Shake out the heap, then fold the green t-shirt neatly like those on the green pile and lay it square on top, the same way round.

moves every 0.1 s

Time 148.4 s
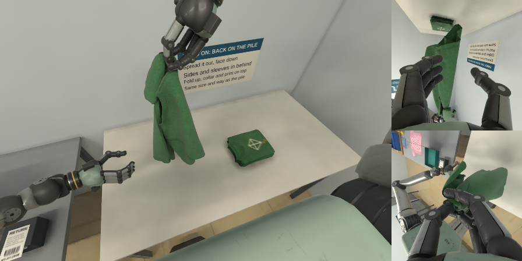C550 R484545342442579478559558556000t500503642i523487639m500515651r477486639e591502313 L434635323578528556442499581056t500538645i523465647m500464646r477464647e355562227 E482550

R501502498511487503500 L498512500
R501502498511487503500 L498513500
R501502497511488504500 L499512500500499501500
R501501497509490503500 L499510499
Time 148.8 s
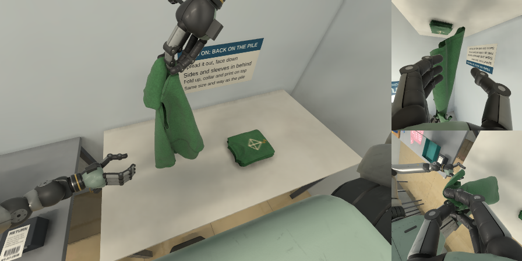C550 R484546341443580481544550575000t500503642i523487639m500515652r477486639e592501311 L433640324577530557441499581056t500538645i523465647m500464646r477464647e356564230 E482550

R501500498507493502500 L500507499
R501500498504496501500 L500503499500499500500
hold
R501499499
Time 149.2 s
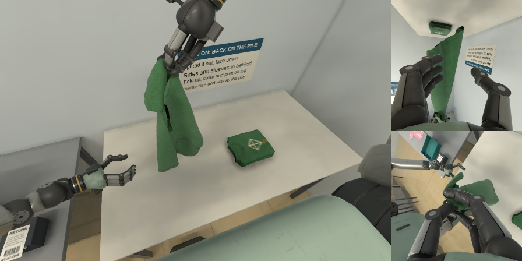C550 R483547341443580482539546579000t500503642i523487639m500515652r477486639e592500311 L433642324576530558440499580056t500538645i523465647m500464646r477464647e356565230 E482550

hold
hold
hold
hold
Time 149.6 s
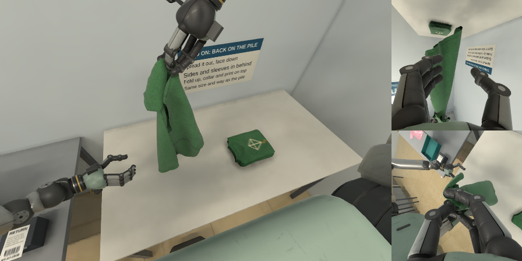C550 R483546341443580482540547579000t500504642i523487639m500515652r477486639e592500311 L433642324576530558440499580056t500538645i523465647m500464646r477464647e356565230 E482550

hold
hold
hold
hold
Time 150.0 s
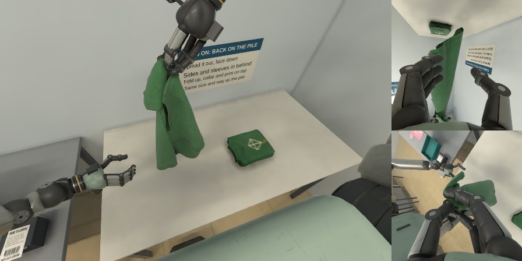C550 R483546341443580482540547579000t500503642i523487639m500515652r477486639e592500311 L433642324576530558440499580056t500538645i523465647m500464646r477464647e356565230 E482550

hold
hold
hold
hold
